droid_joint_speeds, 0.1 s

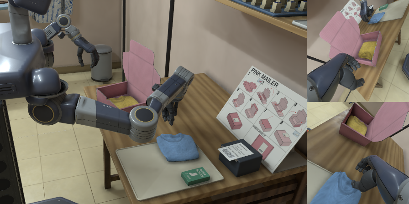R joints 23 83 -75 61 95 -85 -52, 563 -92 869, -1 -24 -97, 3 97 -24, 36, tips 15 21 125, 21 73 125, 4 72 125, -12 73 121, -27 75 109. L joints 107 74 -57 114 105 -93 -24, 312 378 959, -1 0 -100, -85 53 0, 35, tips 15 -22 124, 21 -71 125, 4 -72 125, -12 -72 122, -28 -74 109. Torso joints 464. Base. Camera 47 -1132 1596, 34 81 -49, 93 -36 5

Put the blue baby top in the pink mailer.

[-0.44, 0.05, -0.36, -0.37, -0.39, -0.04, 0.09, 0.62, 0.000, 0.000, 0.000, 0.000, 0.000, 0.000, 0.000, 0.000, 0.000, 0.000, 0.000, 0.000, 0.000, 0.000, 0.000, -0.01, 0.00, -0.01, -0.02, -0.01, 0.00, -0.01, 0.64, 0.000, 0.000, 0.000, 0.000, 0.000, 0.000, 0.000, 0.000, 0.000, 0.000, 0.000, 0.000, 0.000, 0.000, 0.000, 0.000, 0.000, 0.000, 0.00]
